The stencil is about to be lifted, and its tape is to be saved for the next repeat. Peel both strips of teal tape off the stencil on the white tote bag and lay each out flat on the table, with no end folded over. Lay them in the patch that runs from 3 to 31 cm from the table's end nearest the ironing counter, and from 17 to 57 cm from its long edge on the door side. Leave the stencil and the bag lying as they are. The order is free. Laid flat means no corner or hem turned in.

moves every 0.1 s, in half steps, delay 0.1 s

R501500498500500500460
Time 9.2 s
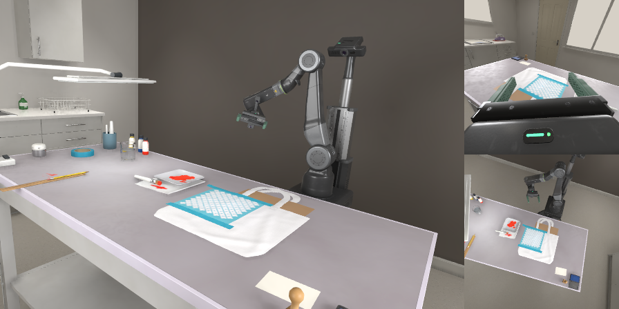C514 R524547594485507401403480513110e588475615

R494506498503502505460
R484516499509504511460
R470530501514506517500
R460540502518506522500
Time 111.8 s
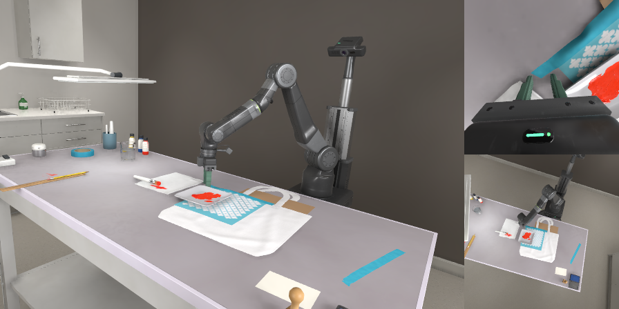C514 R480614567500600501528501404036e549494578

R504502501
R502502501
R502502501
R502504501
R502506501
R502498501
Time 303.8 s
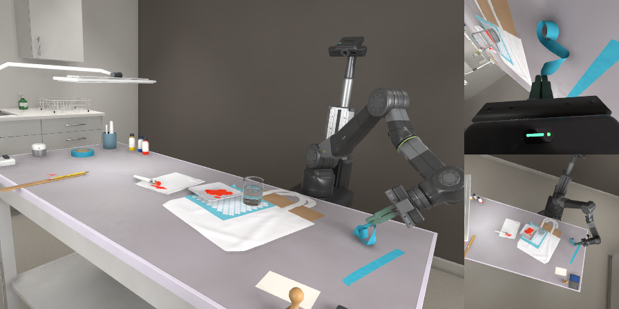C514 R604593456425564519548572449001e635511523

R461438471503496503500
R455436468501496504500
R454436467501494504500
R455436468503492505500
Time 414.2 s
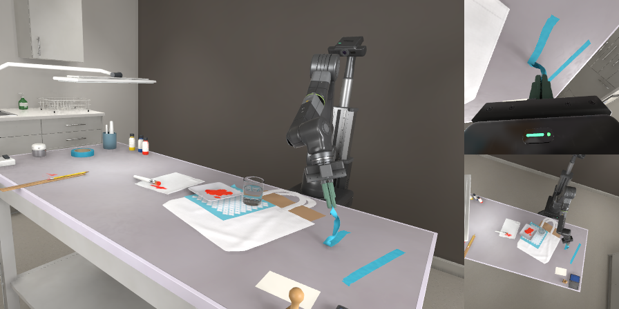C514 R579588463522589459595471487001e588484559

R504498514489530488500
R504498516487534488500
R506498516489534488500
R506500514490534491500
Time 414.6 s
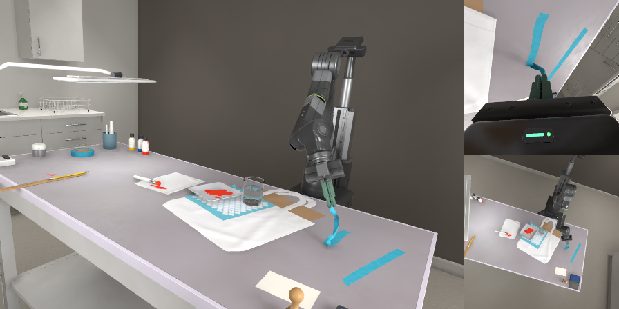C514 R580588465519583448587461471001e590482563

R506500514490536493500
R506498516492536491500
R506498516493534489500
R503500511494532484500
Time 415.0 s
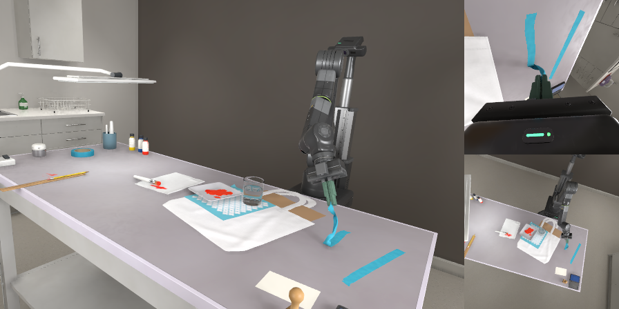C514 R581588468510578439574453452001e594479567

R500500506496528478500
R499500502497526474500
R501500502495526474500
R501500502495528474500
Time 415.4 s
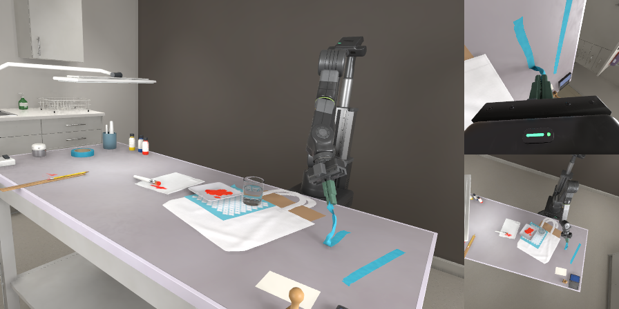C514 R581588469508575434554441440001e596479568

R501500502495528474500
R501500502495528474500
R501498502497526474500
R501498502497526476500
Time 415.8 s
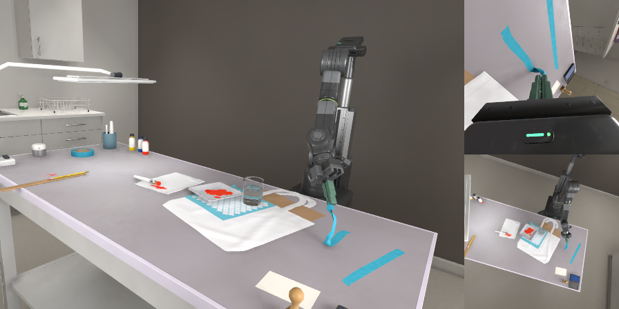C514 R582588470508571430528431434001e598479567

R499498502495528475500
R501500502495528474500
R501500504495528474500
R501500504495528475500
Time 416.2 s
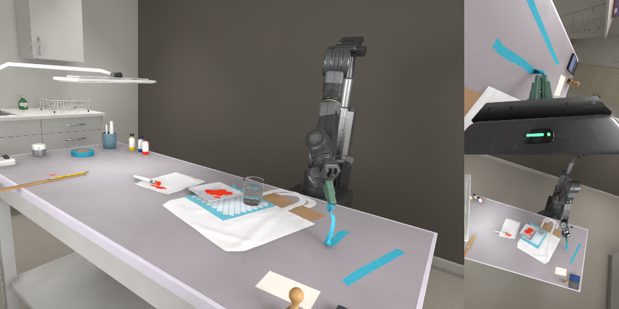C514 R582588470507567426497426433001e600479566

R501498504497528476500
R501498502497526474500
R499498502495526474500
R499500502495528475500
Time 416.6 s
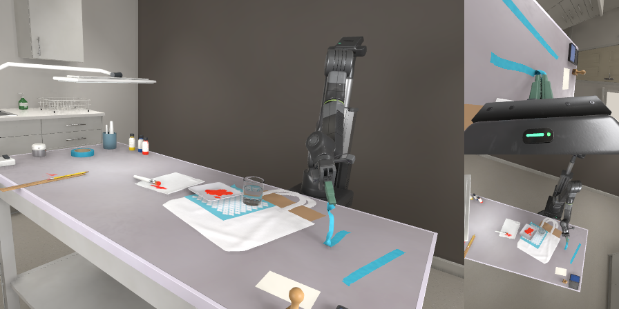C514 R582588470504563422470427439001e602479566

R501500502495528475500
R501500502495528475500
R499500504495528474500
R501500504495526474500
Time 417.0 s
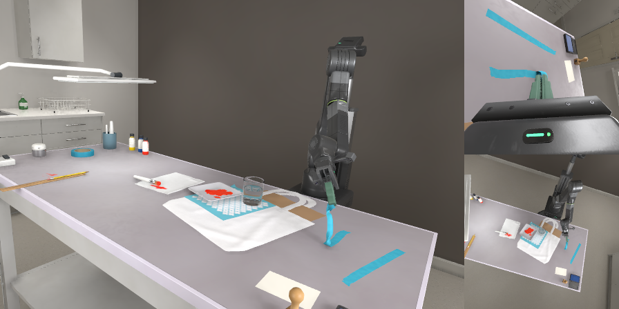C514 R582589471499559420445432451001e605479566

R499498504495526475500
R499498502495528475500
R501500502495528474500
R499500502495526474500
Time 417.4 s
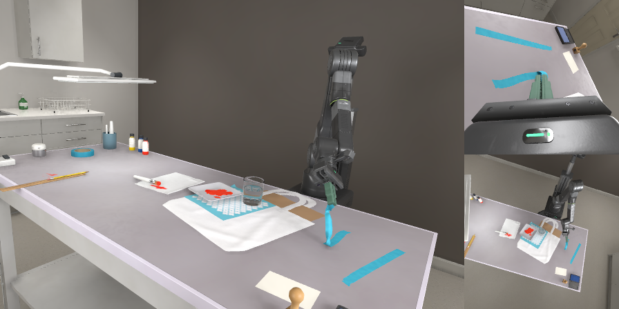C514 R582589471494557418425443467001e606478567

R500498500493526475500
R500496500493526475500
R500498500493526475500
R498498499494526473500
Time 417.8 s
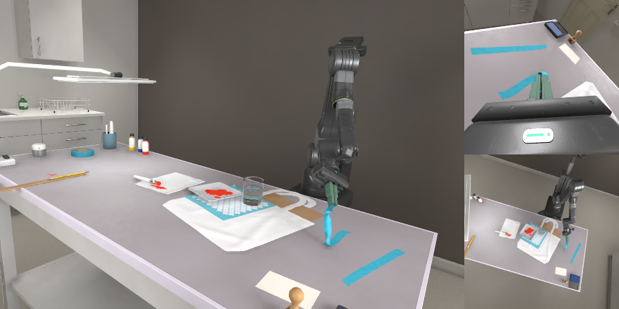C514 R582588471488554417411458485001e608478567

R498498499494528473500
R498496499493528475500
R500496500493526475500
R499498502492526472500
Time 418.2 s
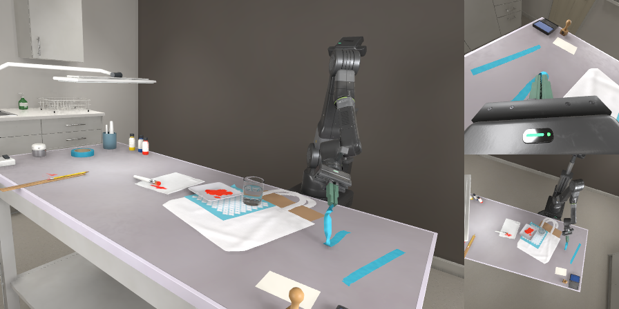C514 R582588470481552417403476506001e608478568

R499498502492526472500
R498498499493526475500
R498498499493526475500
R500498500494526473500
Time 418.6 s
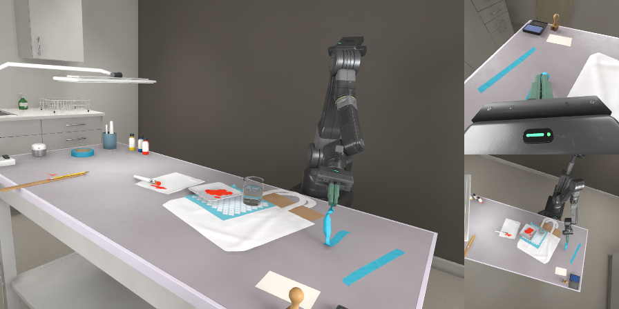C514 R582588470475551418404496526001e608478568

R500498500494524473500
R498498501494524473500
R498498501494526473500
R500496500494526473500
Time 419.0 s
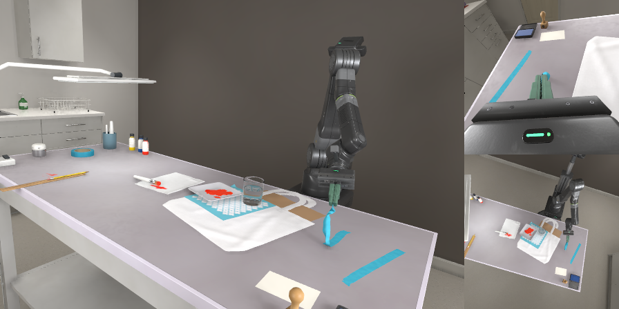C514 R582588470471553420411516543001e608478568

R500498500494526473500
R500498500494526473500
R500498500494524473500
R499498502494524473500
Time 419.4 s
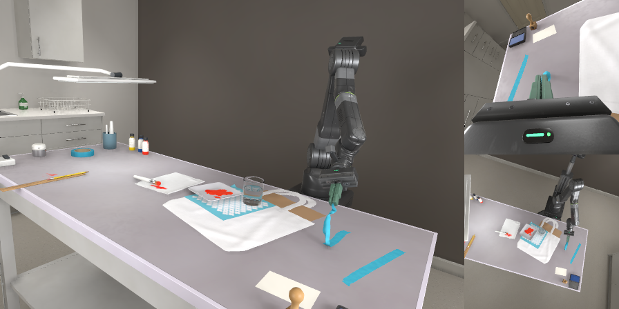C514 R582587470466555424427535558001e607478569

R498498501494526473500
R498498499494526473500
R500498500494524473500
R500498500494524473500
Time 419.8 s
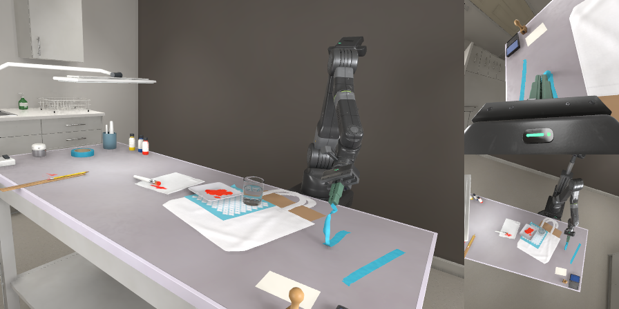C514 R582587469463558427447551568001e606478569

R500498500494524473500
R500498500494526471500
R498498499494526473500
R495494494496528478500
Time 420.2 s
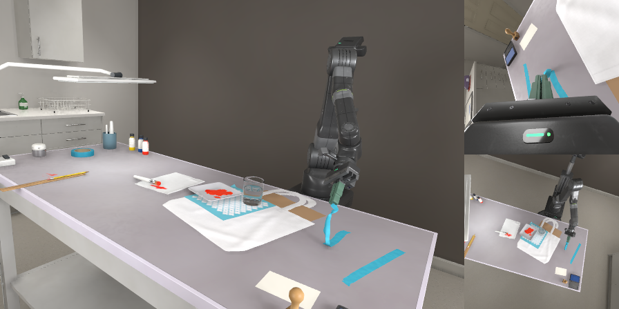C514 R582587469462562431469562572001e606478570

R495492490498530480500
R494490484499532481500
R495488482503534484500
R493488481503534484500
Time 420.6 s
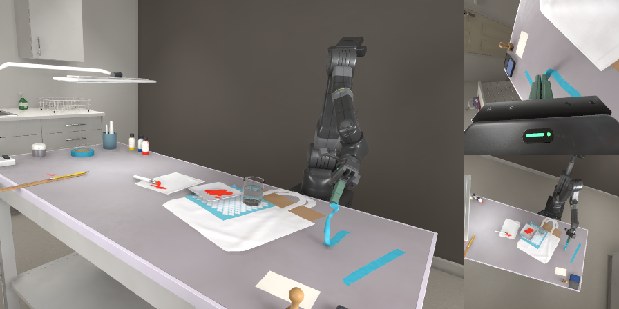C514 R581585467457566438496567574001e605478568

R493488483503532482500
R493488483504532480500
R493488483504532480500
R493488483504530478500
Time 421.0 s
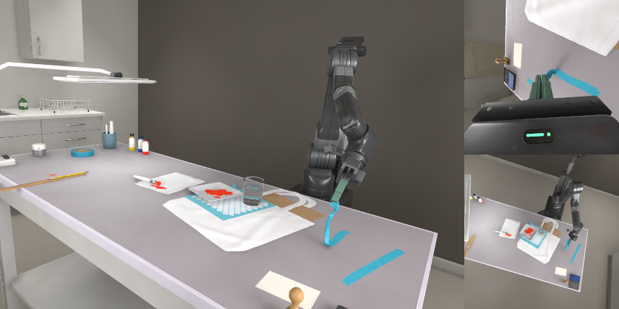C514 R579583462453575453526563573001e604480562

R494488486504528480500
R496492493503516489500
R499498498501506496500
R499498502
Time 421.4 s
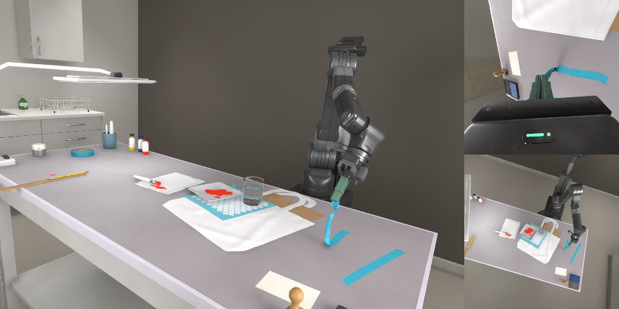C514 R578581459455581463544557569001e603482559

hold
hold
hold
R499496498502506494500
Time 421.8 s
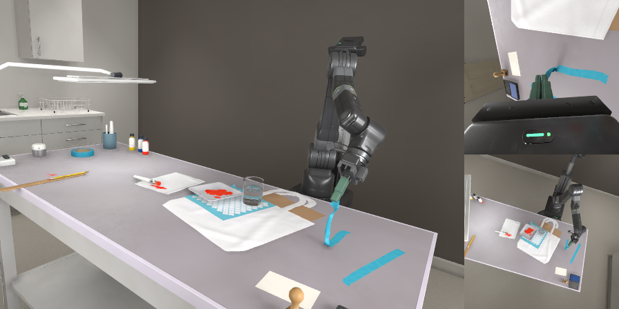C514 R578581459455581463545557569001e603482559

R495494494503512489500
hold
R498496499499504496500
hold
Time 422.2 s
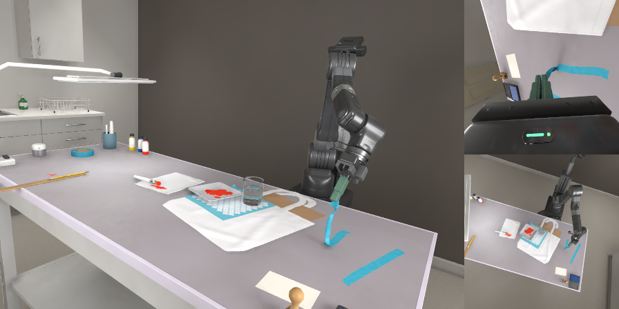C514 R578581458457584466551553567001e602482558

R501498502500500500500
hold
hold
hold
hold
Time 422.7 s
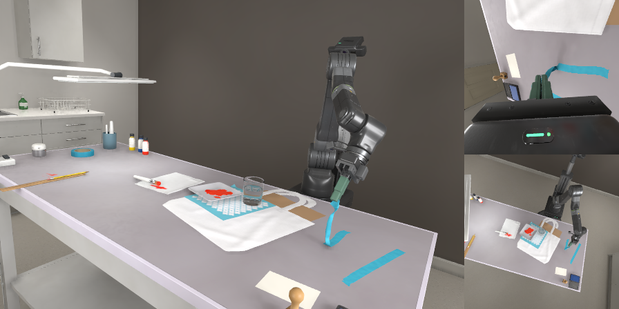C514 R578580458457584466551553567001e602482558

R489498488500504500500
R477498474499508502500
R473500467501508502500
R474500469502506501500
R474502469502506501500
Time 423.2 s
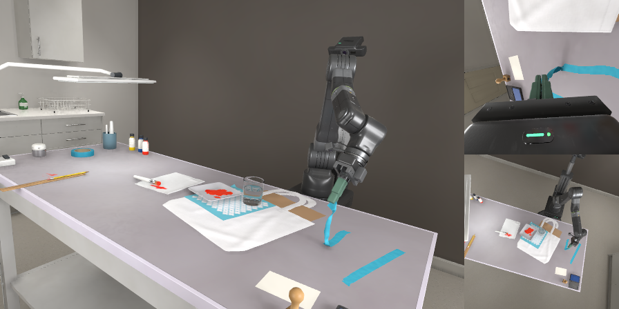C514 R573581452455584469554553565001e600486551

R472506468501508502500
R471508470503508503500
R473508471504506501500
R475510472504506501500
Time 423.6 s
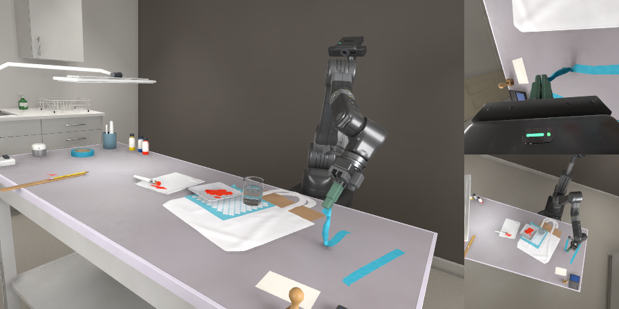C514 R567582445452584474557552564001e597491543

R475510472504506501500
R473514471504506501500
R475516473504506501500
R476516476503506503500
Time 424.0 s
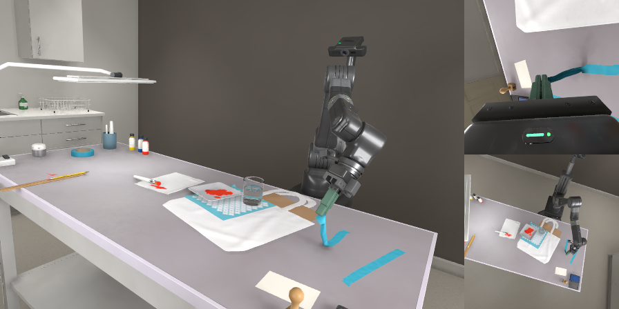C514 R562585439451584478559551563001e595495537

R479512479501506502500
R487506488502504501500
hold
hold
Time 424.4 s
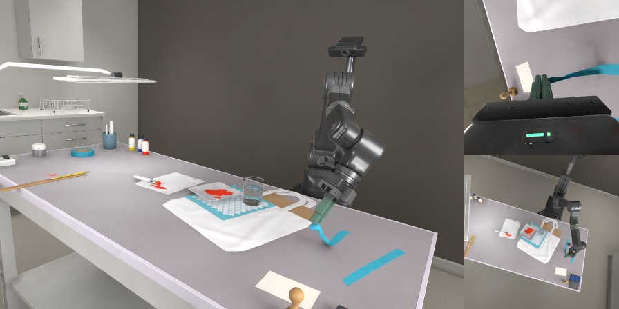C514 R558588435449584482561550562001e593501531

hold
hold
hold
R494510498502502499500
R490522493504504499500
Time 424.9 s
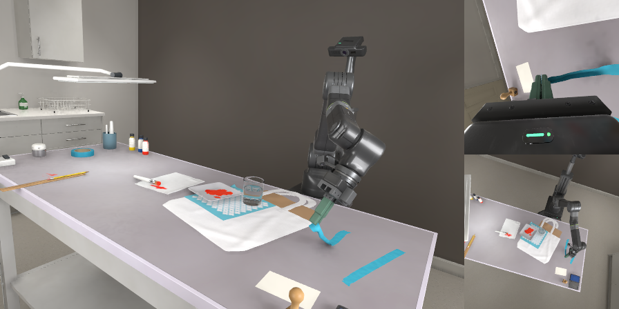C514 R558589434449585483561549562001e593502530

R486528490504504499500
R488526490504504499500
R490526491504504499500
R490526491504504499500
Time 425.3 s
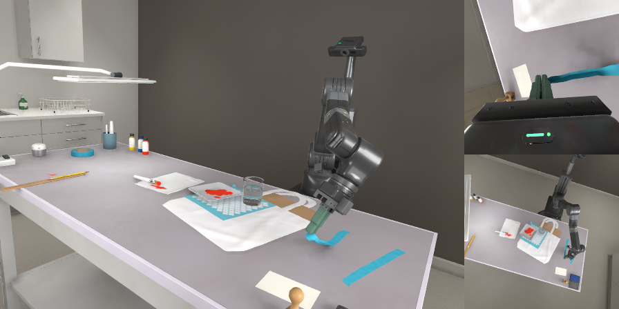C514 R555595432450585488563546562001e591507525

R490528493
R490528493504502499500
R490528493504504499500
R490528493504504499500
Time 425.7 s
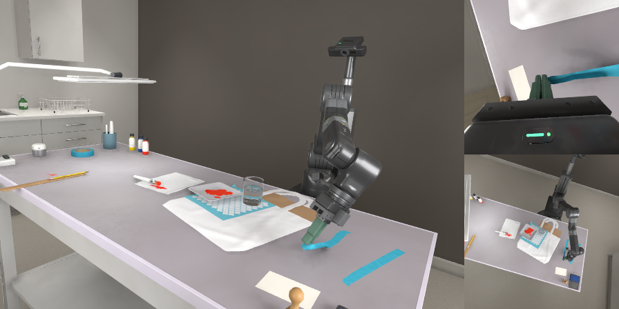C514 R553602429450586492565544562001e589513520

R492528493504502499500
R491528495504502499500
R493528496504504499500
R493524496504504499500
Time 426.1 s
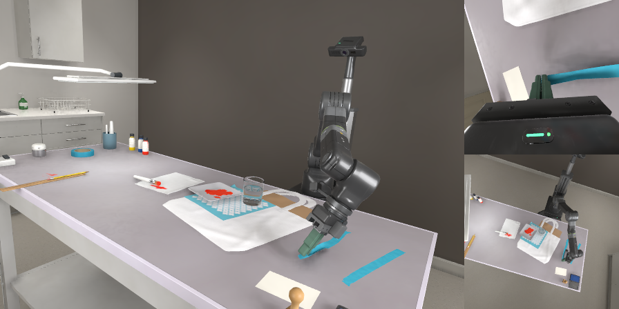C514 R552607428450587495566542562001e588518517

R496514499
hold
R498498501
hold
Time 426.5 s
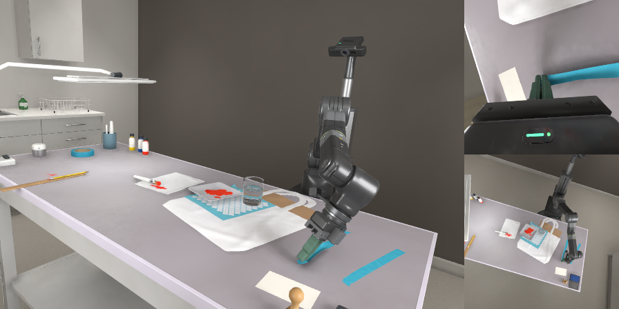C514 R551610428451587498567540562001e587521515

R498498501500500500500
R498500501504498493500
R498502501508496488500
R498502501511494485500
R499502502511494485500
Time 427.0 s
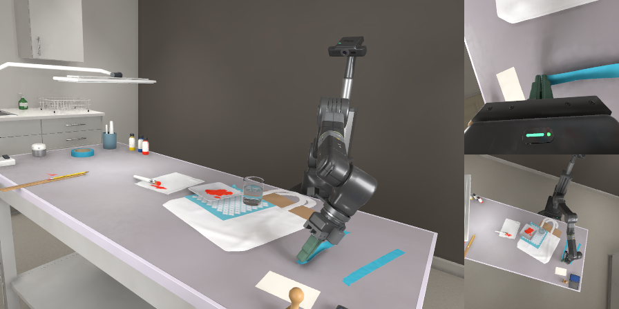C514 R551610428456590501568533565001e585524514

R501502502509494484500
R501504502507494485500
R499502502505496491500
hold
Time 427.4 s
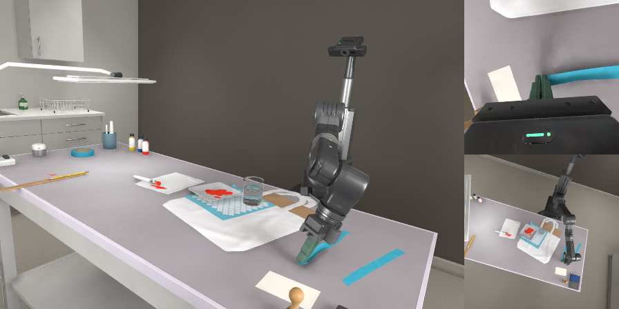C514 R551611427466594505569521570001e582527513

hold
hold
R499500502
R499502502
R501504502
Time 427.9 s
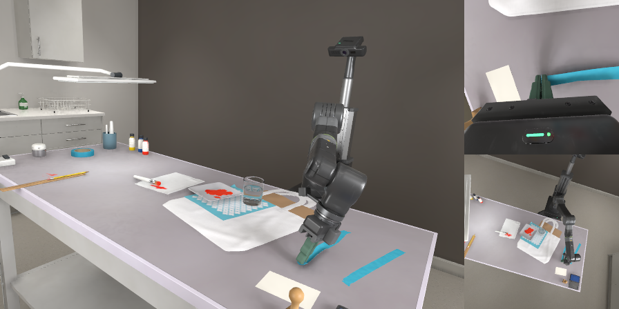C514 R551611427466594505568521570001e582527513

R501504502
R501504502
R499506502
R499506502
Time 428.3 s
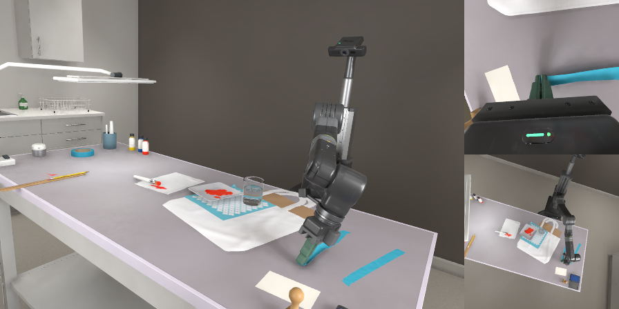C514 R551612427466594505568521570001e582527512

R501506502
R501508502
R499498502
hold
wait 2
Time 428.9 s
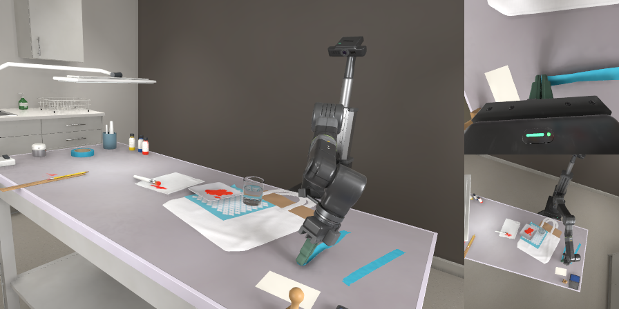C514 R551612428466594505568521570001e582527512

R501500502
hold
hold
hold
R501502502
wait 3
R501504502501500498512
hold
hold
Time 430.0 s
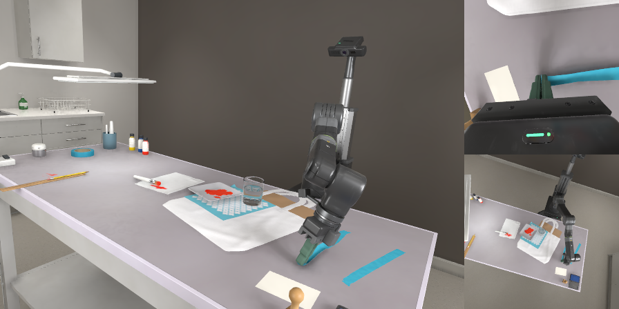C514 R551612428466594505569520570001e582527512

hold
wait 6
R501504502
R498504499
R495504496
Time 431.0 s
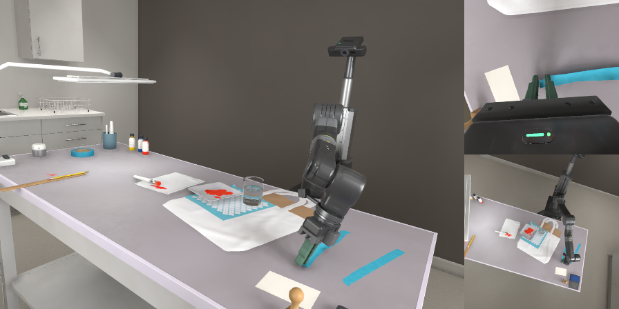C514 R551612427466594505568520570013e582528512

R494504492
R492504491
R491502489
R489504488
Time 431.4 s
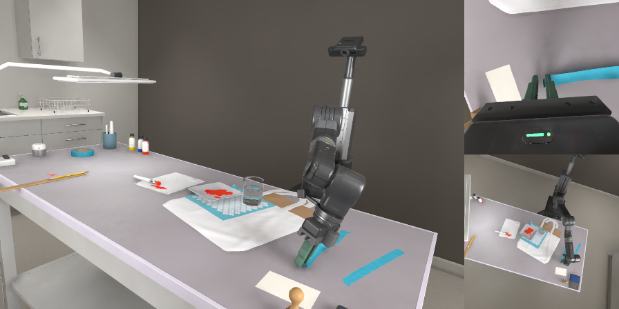C514 R550612426467594506569519570014e581531511

R490502491
R492502493
R493502496
hold
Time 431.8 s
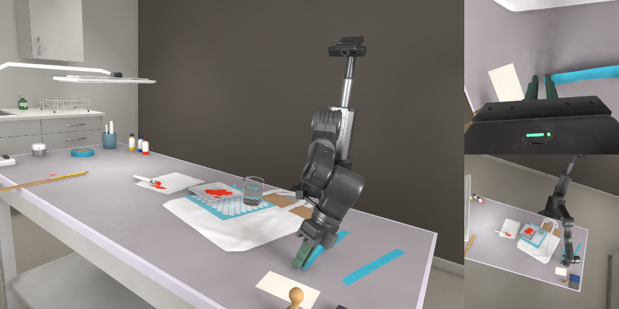C514 R549612424467594506569519570014e580533510

hold
hold
R496504501
hold
R496506501
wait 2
R498498501
hold
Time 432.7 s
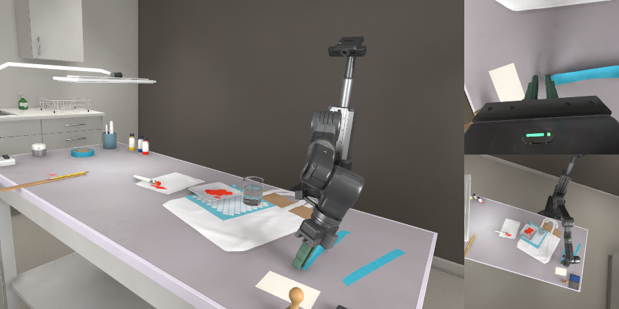C514 R549612424467594506569519570013e580533510

R498492501
R497486503
hold
hold
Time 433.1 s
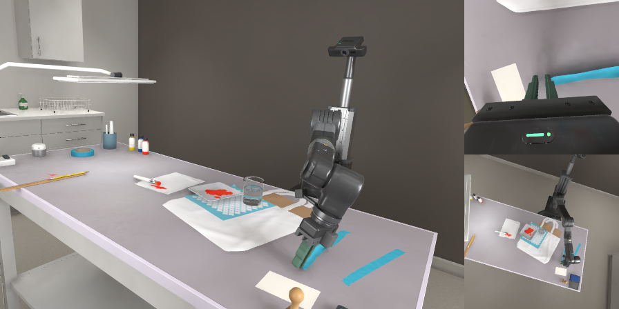C514 R548611424467594506569520570013e580532510

R499496502
hold
hold
hold
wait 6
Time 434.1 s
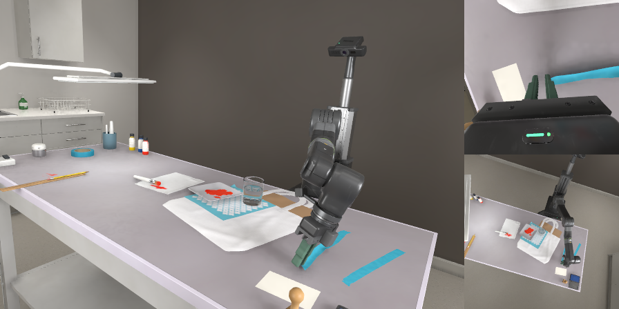C514 R548611423467594506569520570013e580532510

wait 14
R499492502
R499486502
R498484499
R498486499
R498492501
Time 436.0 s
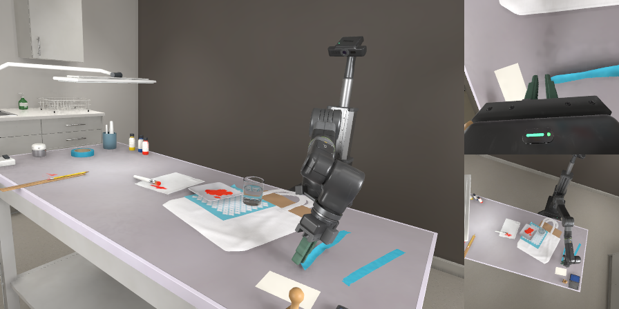C514 R548608423467594506569520570013e580532510

hold
R499496502
hold
hold
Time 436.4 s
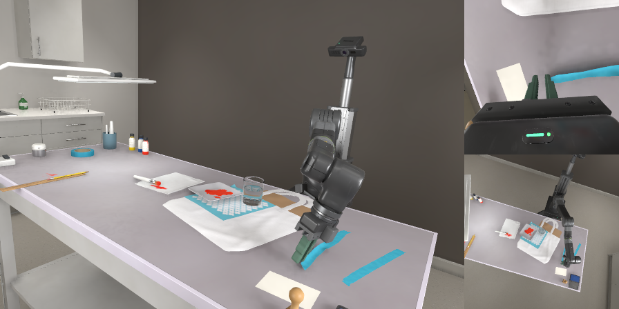C514 R548608423467594506569520570013e580532510

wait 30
R501494504498498501487
R502478509494496505500
R506458516489494507500
R515442527486490510500
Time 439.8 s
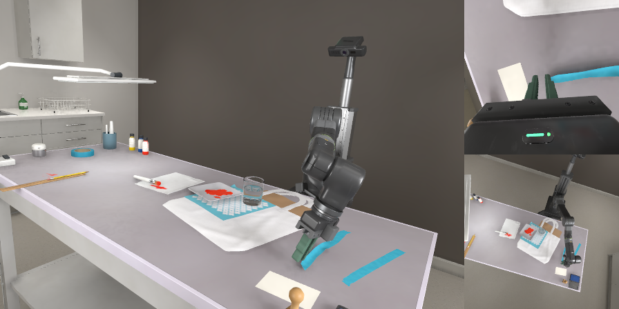C514 R548605424465593502567523571010e582525514

R522436536486484512500
R531440541486482512500
R537446545488482511500
R540450548490482512500
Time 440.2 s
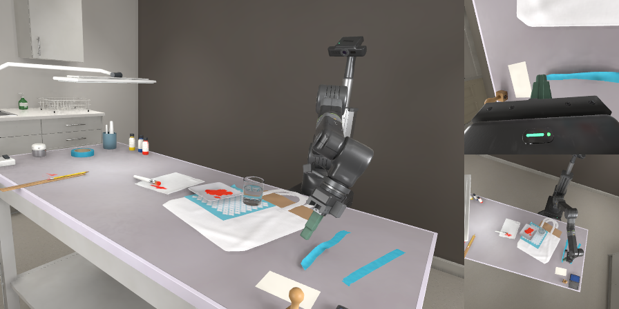C514 R554593431457589488556537575000e589506527

R542452548490480512500
R542452548489480509500
R542452548487480509500
R539458543489482507500
